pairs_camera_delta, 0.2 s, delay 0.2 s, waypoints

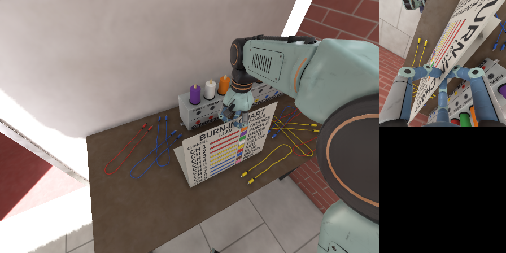R 163 -11 574, 5 70 71, -45 -62 64, 3, tips 0 -12 133, 7 5 134, -8 5 134. Base. Head 30 51. Camera 714, 0 -63 -78

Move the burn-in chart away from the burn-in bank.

position x=+1 y=+1 z=-3 rotation rx=-0.7 ry=-0.3 rz=+0.3 grip=-3 thumb thumb_x=+0 thumb_y=+4 thumb_z=-3 index index_x=-4 index_y=-3 index_z=-4 middle middle_x=+4 middle_y=-3 middle_z=-4 | base forward=+0 left=+0 turn_left=+0.0
